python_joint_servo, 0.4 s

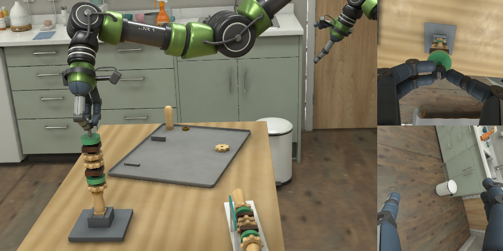R joints 6 -15 135 19 -97 30, 496 -230 241, 83 -12 -54, 38 -58 72, 126, tips 0 -75 146, 12 74 147, -12 74 147. L joints 64 49 58 -38 -91 -115, 317 854 261, 0 0 -100, -70 71 0, 14, tips 0 16 129, 12 -14 130, -12 -15 131. Torso joints 753. Base. Camera -695 1393 675, 72 -59 -35, -65 -76 -6
right.servo_j([0.101, -0.257, 2.354, 0.328, -1.696, 0.515])
right.gripper.move(0.126)
right.move_thumb(0.000, -0.075, 0.146)
right.move_index(0.012, 0.074, 0.147)
right.move_middle(-0.012, 0.074, 0.147)
left.servo_j([1.114, 0.851, 1.005, -0.655, -1.581, -2.006])
left.gripper.move(0.014)
left.move_thumb(0.000, 0.016, 0.129)
left.move_index(0.012, -0.014, 0.130)
left.move_middle(-0.012, -0.015, 0.131)
torso.move(0.753)
base.move(0.000, 0.000, 0.000)

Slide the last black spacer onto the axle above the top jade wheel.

left.servo_j([1.113, 0.838, 0.976, -0.655, -1.548, -1.979])
left.gripper.move(0.016)
left.move_thumb(0.000, 0.018, 0.129)
left.move_index(0.012, -0.016, 0.130)
left.move_middle(-0.012, -0.017, 0.131)
